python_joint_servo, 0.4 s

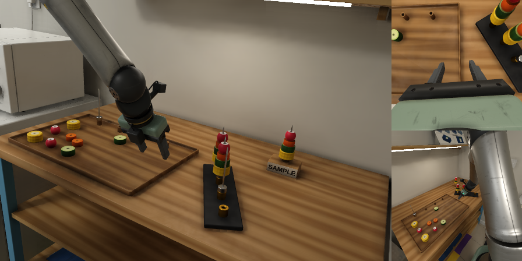R joints 26 30 -26 114 69 38 74, 463 -338 89, 50 2 -87, 4 -100 0, 60. Torso joints 534. Base. Camera -179 -795 454, 82 44 -36, 49 -86 8
arm.servo_j([0.462, 0.530, -0.454, 1.990, 1.198, 0.662, 1.290])
arm.gripper.move(0.060)
torso.move(0.534)
base.move(0.000, 0.000, 0.000)

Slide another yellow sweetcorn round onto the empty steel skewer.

arm.servo_j([0.355, 0.428, -0.382, 2.121, 1.178, 0.622, 1.216])
